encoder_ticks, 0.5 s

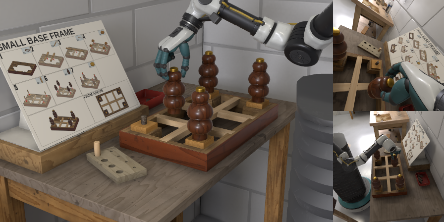R joints 23 44 95 66 -85 -33, 499 -395 183, 0 1 -100, 76 65 0, 40, tips 15 19 124, 24 74 125, 6 73 125, -10 43 56, -22 41 51. Torso joints 404. Base. Camera 179 951 566, 23 -91 -34, -97 -24 -1
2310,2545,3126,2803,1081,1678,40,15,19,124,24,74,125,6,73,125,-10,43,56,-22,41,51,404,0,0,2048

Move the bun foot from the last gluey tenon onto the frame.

2233,2600,3051,2869,1181,1578,25,16,33,122,23,65,124,6,65,123,-10,43,56,-21,41,51,404,0,0,2048
